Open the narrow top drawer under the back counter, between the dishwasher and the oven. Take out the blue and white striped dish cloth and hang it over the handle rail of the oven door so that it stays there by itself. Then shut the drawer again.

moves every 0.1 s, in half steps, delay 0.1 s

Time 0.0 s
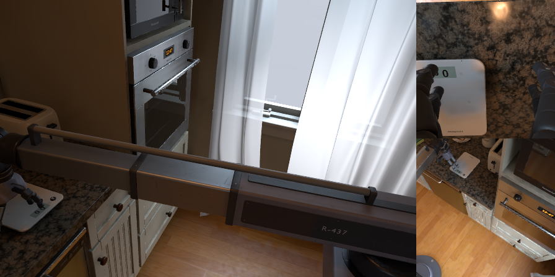C531 R380670405500600500468500405126t518426647i518574647m482574647r482426647e405609400

hold
R508500500t500506500i500494500m500494500r500506500
R522500504497500503500t500512500i500489500m500489500r500511500
R547500509494502507500t500511500i500489500m500489500r500511500
R575498515493504510500t500509499i500490499m500490499r500510499
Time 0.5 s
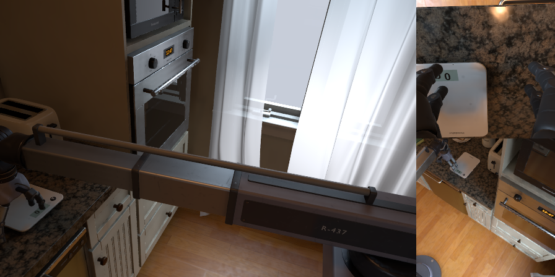C531 R385670405498600498468497405110t518437647i518563647m482563647r482437647e411609401

R596498519490504512500t500506500i500489500m500489500r500511500
R607496520490504514500t500505500i500489500m500489500r500511500
R610496521490504514500t500505500i500488500m500488500r500512500
R612494522487504515500t500507500i500489500m500489500r500511500
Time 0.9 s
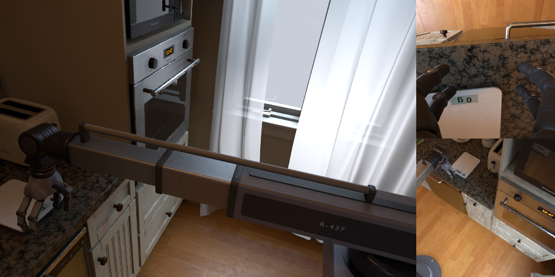C531 R406670409488599491466487407089t518445647i518550647m482550647r482450647e437609408

R610492523487504515500t500508500i500489500m500489500r500511500
R607492525488504513500t500508500i500488500m500488500r500512500
R597490532487504515500t500509500i500488500m500488500r500512500
R584486547486504519500t500509500i500490500m500490500r500510500
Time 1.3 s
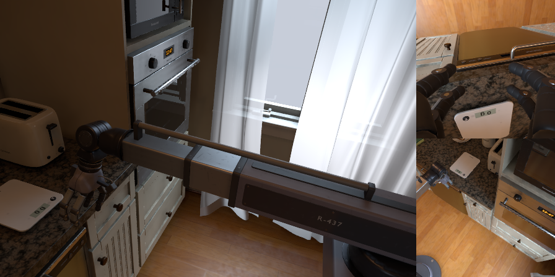C531 R428668415477596482465475410065t518455647i518536647m482536647r482464647e466609416

R566480569483506522500t500509500i500495500m500495500r500505500
R547474589480508526500t500511500i500496500m500496500r500504500
R536468600478508527500t500504500i500493499m500493499r500507499
R531464603478508527500t500513497i500478494m500478494r500522494
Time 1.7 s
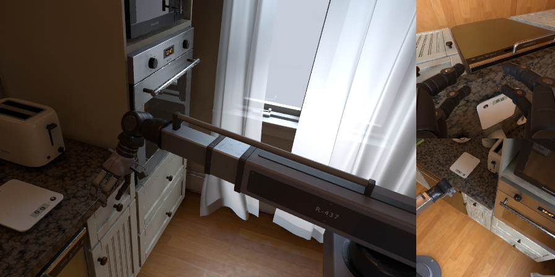C531 R439662431459587471467456416046t518466647i518529647m482529647r482471647e485609436

R530460604478508527500t500504500i500501500m500501500r500499500
R529458602480508527500
R527456593480506526500i500511502m500511502
R525458586481506524500
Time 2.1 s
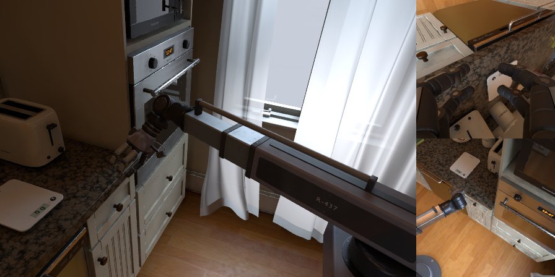C531 R445653452442572461473438426041t518471647i518528646m482528646r482472647e498609459

R521464573484506518500r500499500
R513474548490504514500
R506486523496502507500
hold
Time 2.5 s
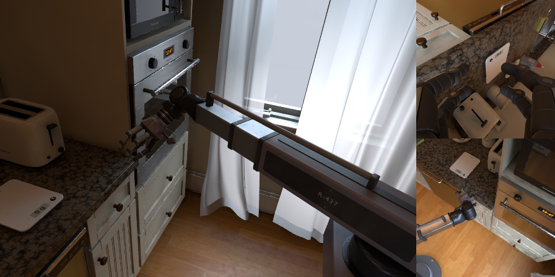C531 R447647463434562458478430432043t518470647i518529646m482529646r482471647e505609471

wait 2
R500500500
hold
R500502500
R500508500e500508500
R500518500e500518500
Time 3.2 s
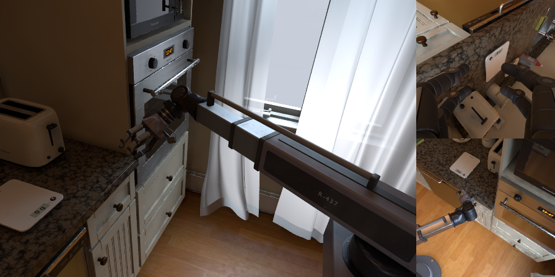C531 R448647464434562458478430432043t518470647i518529646m482529646r482471647e505609471

R500526500e500528500
R500534500e500536500
R500542500e500540500
R500550500e498544499
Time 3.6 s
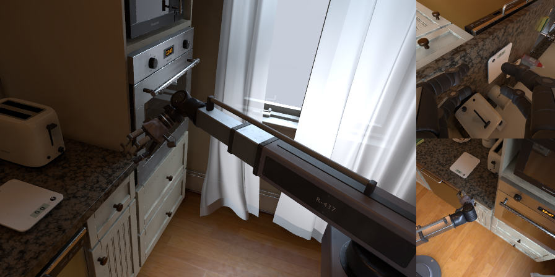C531 R448653464434562458478430432043t518470647i518529646m482529646r482471647e505616471

R500558500e497546497
R500556500e497544497
R500554500e498544499
R500554500e498546499
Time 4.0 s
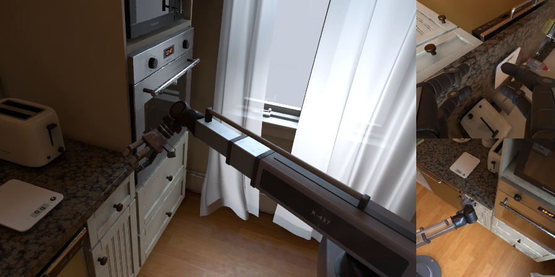C531 R448664464435563458477431432043t518470647i518529646m482529646r482471647e504626471

R500552500e500546500
R500550500e500546500
R500550500e500546500
R500550500e500546500
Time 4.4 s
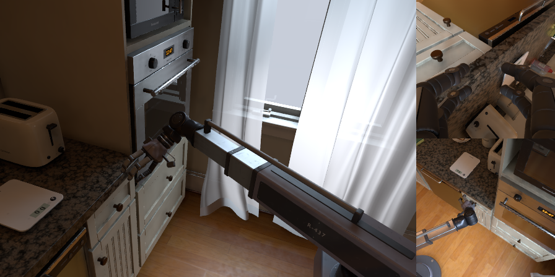C531 R448674464435563458477431432043t518470647i518529646m482529646r482471647e504636471

R500552500e500546500
R500550500e500544500
R500552500e500546500
R500552500e500546500
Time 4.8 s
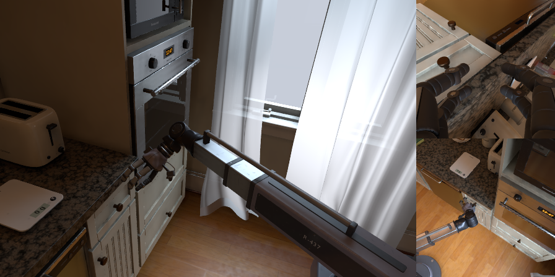C531 R448684464434563458477431432043t518470647i518529646m482529646r482471647e504646471

R500552500e500546500
R500550500e500546500
R500552500e498544499
R500552500e500544500
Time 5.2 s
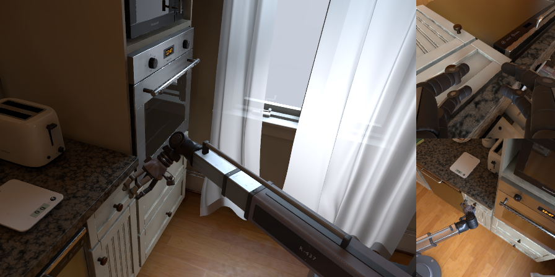C531 R448694464434563458477431432043t518470647i518529646m482529646r482471647e504656471

R500552500e500546500
R500550500e500546500
R500554500e500546500
R500550500e500544500
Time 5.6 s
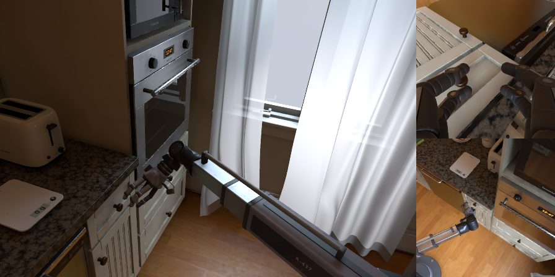C531 R448704464434563458477431432043t518470647i518529646m482529646r482471647e504666471

R500552500e500546500
R500552500e500546500
R500550500e500546500
R500546500e501546502
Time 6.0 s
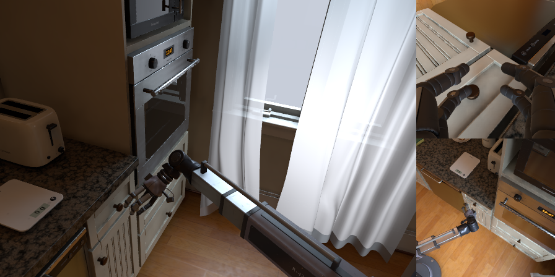C531 R448714464435563458477431432043t518470647i518529646m482529646r482471647e504676471

R500538500e503544503
R500528500e503532503
R500516500e502518501
R500506500
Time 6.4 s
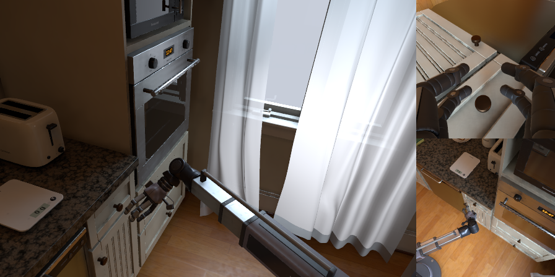C531 R448721464434562458478430432043t518470647i518529646m482529646r482471647e505683471

hold
hold
hold
R495500503
R488500507
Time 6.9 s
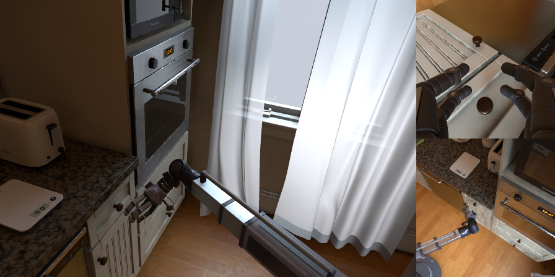C531 R447721464434562458478430432043t518470647i518529646m482529646r482471647e505683471

R476502512
R466502515
R462502516
R465502515
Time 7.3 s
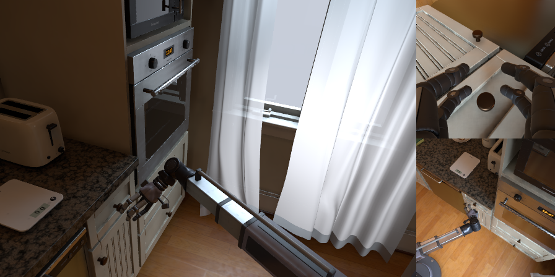C531 R441721467434562458478430432043t518470647i518529646m482529646r482471647e498683474

R468502511
R468500510
R473500509
R475500507
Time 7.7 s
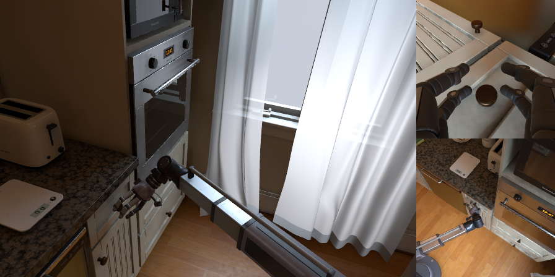C531 R434722469434562458478430432043t518470647i518529646m482529646r482471647e492684477

R482500505
R488500505
hold
hold
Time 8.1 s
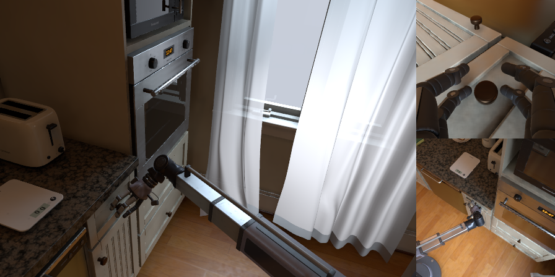C531 R433722469434562457477430432043t518470647i518529646m482530646r482471646e490684477

R495500503t500505500i500496501m500496501r500504501
R499500502
R500500500502500501500t500505500i500495500r500505500
Rt500505500i500494500m500494500r500506500
Rt500505500i500494500m500494500r500506500
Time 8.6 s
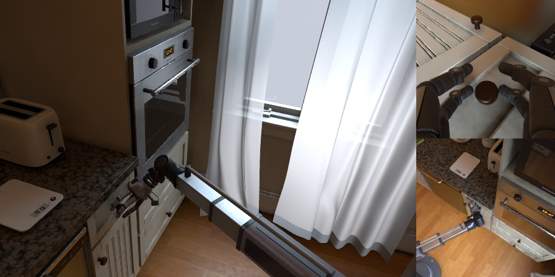C531 R433722469434562458478430432031t518477647i518524647m482526647r482474647e491684477

Rt500505500i500494500m500494500r500506500
Rt500505500i500494500m500494500r500506500
Rt500505500i500494500m500494500r500507500
Rt500505500i500494500m500494500r500507500
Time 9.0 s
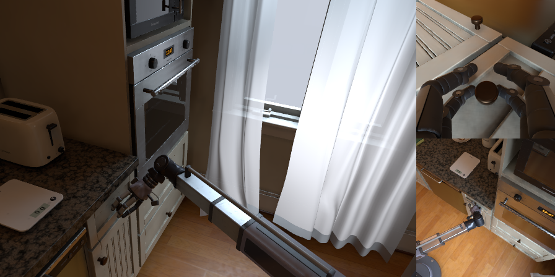C531 R433722469434562458477430432017t518483647i518517647m482518647r482479648e491684477

Rt500505500i500494500m500494500r500507499
Rt500505500i500494500m500494500r500508499
Rt500505500i500494500m500494500r500507499
Rt500505500i500494500m500494500r500507500
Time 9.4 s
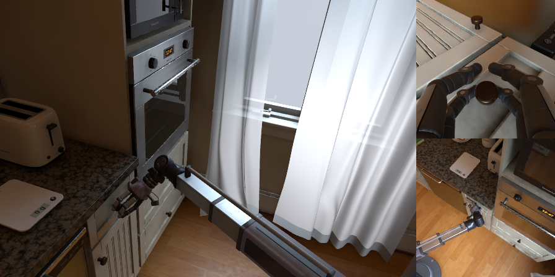C531 R433722469434562458478430432004t518490647i518510647m482512647r482487647e491684477

Rt500505500i500494500m500493500r500506500
Rt500505500m500493499r500506500
Rt500503498i500494497m500492496r500506497
Rt500505497i500490495m500489494r500510495
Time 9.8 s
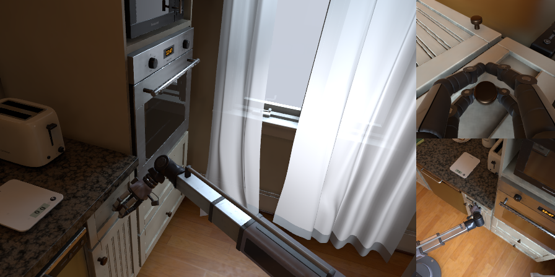C531 R433722469434562458478430432000t518494647i518507648m482509648r482490648e491684477

Rt500502498i500494497m500493496r500505497
hold
R503498503m500495498
R508498500
R518498497r500505498
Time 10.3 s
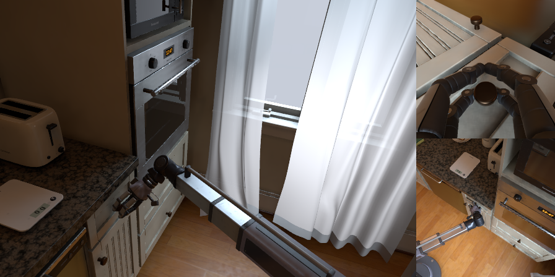C531 R433722469434562458478430432000t518493646i518505647m482508647r482491647e491684477

R527498493i500496498
R540498491
R554500484
R573500477
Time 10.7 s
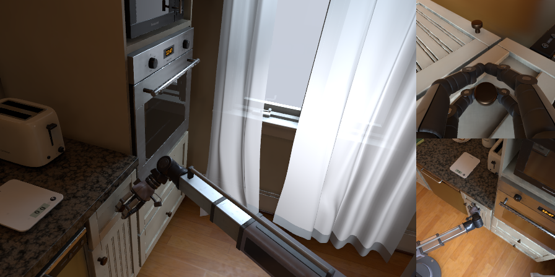C531 R439722467434562458478430432000t518493646i518506647m482509647r482491647e496683475

R582500476t500502499i500496498
R592500470
R599500468
R603500467
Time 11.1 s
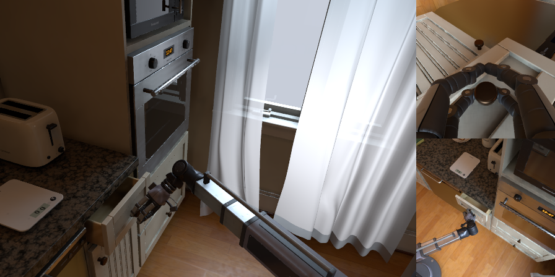C531 R456722461434562458477430432000t518493646i518505646m482509647r482491647e513683468

R603500469
R601500467
R603500467
R605500468
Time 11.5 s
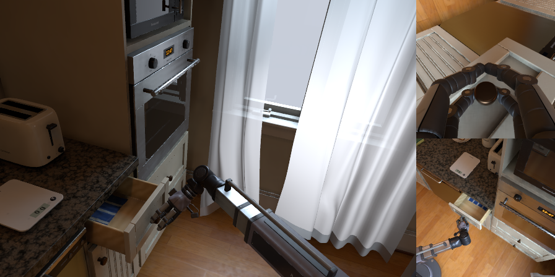C531 R476722455434562458477430432000t518493646i518505646m482509647r482491647e532683460

R601500467
R601500469i500497498
R603500467
R594500469
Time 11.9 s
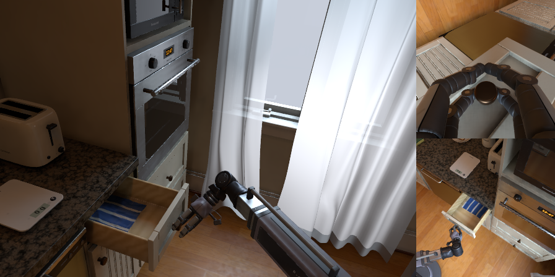C531 R497722448434562458478430432000t518493646i518506646m482509647r482491647e550683452

R585500470
R566500480
R543500487t500502499
R520500495
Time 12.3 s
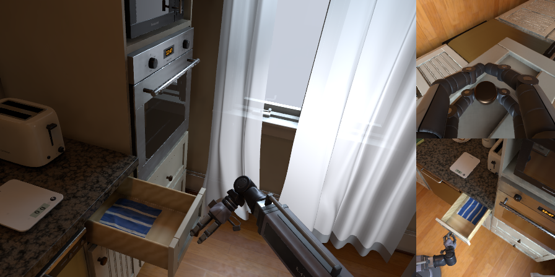C531 R510722443434562458478430432000t518493646i518506646m482509647r482491647e562683447

hold
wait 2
Rt500499499i500499499m500496498r500502498
Rt500489501i500510501m500507500r500492500
Rt500479501i500522501m500519500r500481500
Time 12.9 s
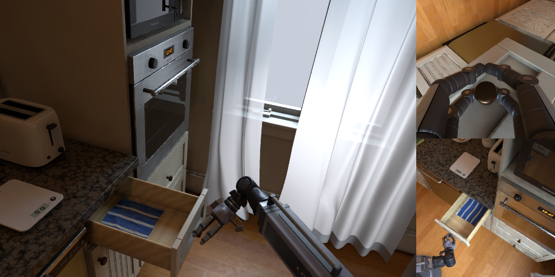C531 R511722443434562458478430432000t518492646i518506646m482509647r482490647e562683446

Rt500478501i500525501m500522500r500479501
Rm500517499r500484500
hold
hold
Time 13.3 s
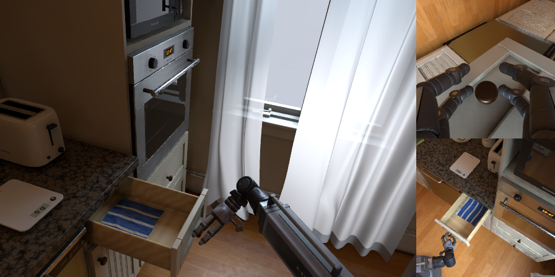C531 R511722443434562458478430432046t518469647i518530647m482530647r482470647e562683447

Rm500501500
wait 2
R500498500
R500490500e501490498
R500476500e501478498
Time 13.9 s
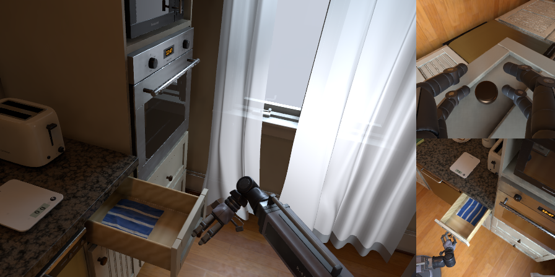C531 R511721443434562458478430432048t518468647i518532647m482532646r482468647e562683447

R500464500e501464498
R500454500e502458501
R500446500e504456501
R500438500e506454502
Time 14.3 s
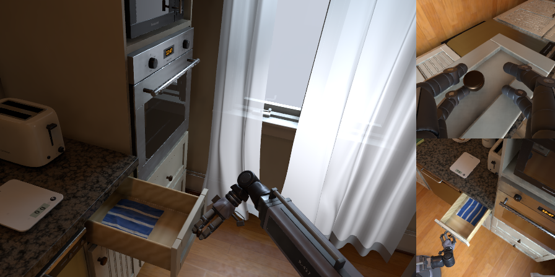C531 R511712443434562458478430432048t518468647i518532647m482532646r482468647e563674447

R500446500e502456501
R498448499e502456501
R498448499e501454498
R500446500e502454501
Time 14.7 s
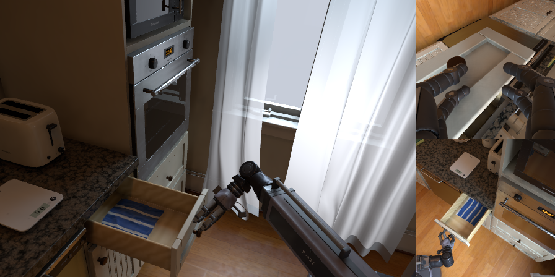C531 R511701443433561457479429432048t518468647i518532647m482532646r482468647e563664447

R500448500e502456499
R500446500e502454499
R500450500e501454498
R500448500e502454499
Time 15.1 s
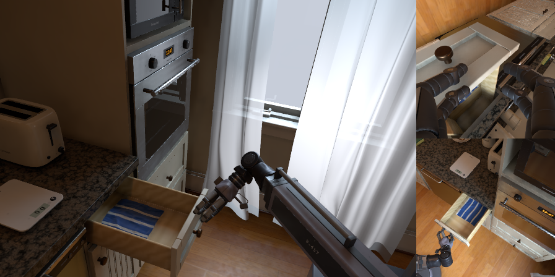C531 R511691443433561457479429433048t518468647i518532647m482532646r482468647e563654447

R500448500e502456499
R500448500e502454499
R500448500e502454499
R500454500e501454498
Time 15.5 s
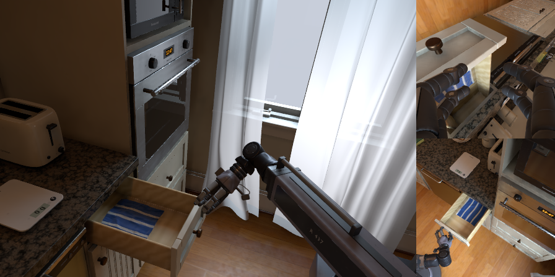C531 R511682443433561457479429432048t518468647i518532647m482532646r482468647e563644447

R500464500e497458497
R500478500e499474498
R500492500
hold
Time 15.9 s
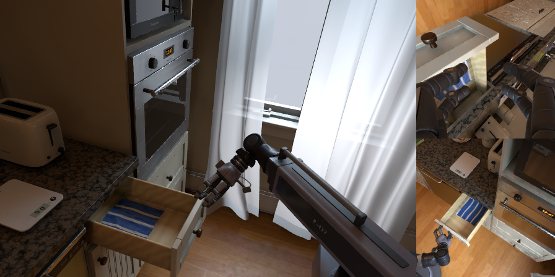C531 R511676443434562458478430432048t518468647i518532647m482532646r482468647e562638447

hold
hold
R493502502499504498500
R484508506496508493500
R468514510492512485500
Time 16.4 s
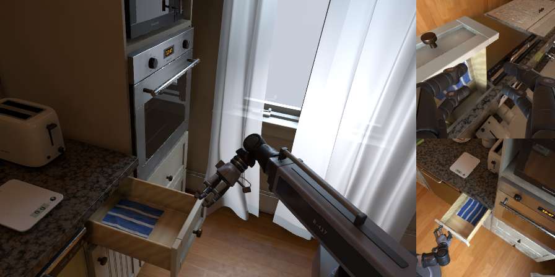C531 R510677444434563459475430433048t518468647i518532647m482532646r482468647e561638447

R456520514490516478500
R445524517489520474500
R443524519487522471500
R440524520487522471500
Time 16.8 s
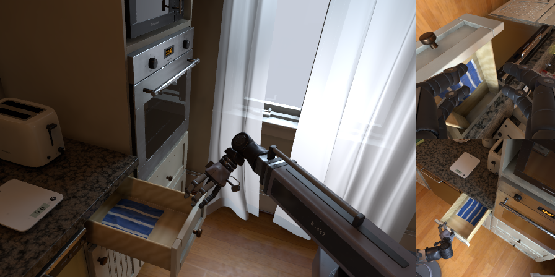C531 R501681447440570462457431442048t518468647i518532647m482532646r482468647e548638449

R440522520487522471500
R443522517489524472500
R447522516493526473500
R452524515497528474500
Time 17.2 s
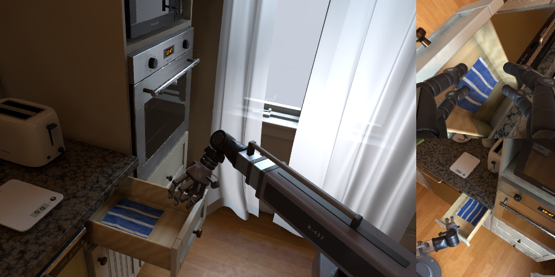C531 R489687451449578465434438457048t518468647i518532647m482532646r482468647e533638452

R456524516501528475500
R458524515505528476500
R456524514505530474500
R459522513505530476500
